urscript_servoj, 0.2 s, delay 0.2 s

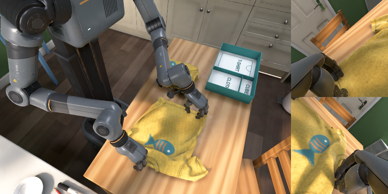R joints -16 28 -19 115 2 -57 21, 459 -272 820, 1 -10 -99, 100 9 0, 3, tips 17 37 123, 24 57 124, 6 56 124, -13 57 121. L joints 18 19 -50 91 -7 -69 64, 553 47 820, 1 0 -100, -100 -8 -1, 28, tips 17 -25 123, 26 -69 124, 6 -70 125, -15 -70 121. Torso joints 735. Base. Camera 626 -442 1541, -34 49 -80, 83 56 -1
servoj([-0.2777, 0.4802, -0.3311, 2.0139, 0.0385, -0.9910, 0.3614]) # right
rq_move(247) # right
set_thumb([0.017, 0.037, 0.123]) # right
set_index([0.024, 0.057, 0.124]) # right
set_middle([0.006, 0.056, 0.124]) # right
set_ring([-0.013, 0.057, 0.121]) # right
servoj([0.3223, 0.3241, -0.8719, 1.5869, -0.1225, -1.2002, 1.1132]) # left
rq_move(180) # left
set_thumb([0.017, -0.025, 0.123]) # left
set_index([0.026, -0.069, 0.124]) # left
set_middle([0.006, -0.070, 0.125]) # left
set_ring([-0.015, -0.070, 0.121]) # left
set_torso([0.735])
set_base([0.000, 0.000, 0.0000])

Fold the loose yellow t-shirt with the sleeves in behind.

servoj([-0.2770, 0.4775, -0.3327, 2.0044, 0.0358, -0.9827, 0.3620]) # right
set_thumb([0.016, 0.037, 0.124]) # right
set_index([0.024, 0.057, 0.125]) # right
set_middle([0.006, 0.056, 0.125]) # right
set_ring([-0.014, 0.057, 0.121]) # right
servoj([0.3319, 0.3348, -0.8880, 1.5816, -0.1147, -1.1941, 1.1314]) # left
rq_move(179) # left
set_thumb([0.017, -0.024, 0.123]) # left
set_index([0.025, -0.069, 0.125]) # left
set_middle([0.006, -0.068, 0.124]) # left
set_ring([-0.015, -0.069, 0.121]) # left
set_base([0.000, 0.000, 0.0002])
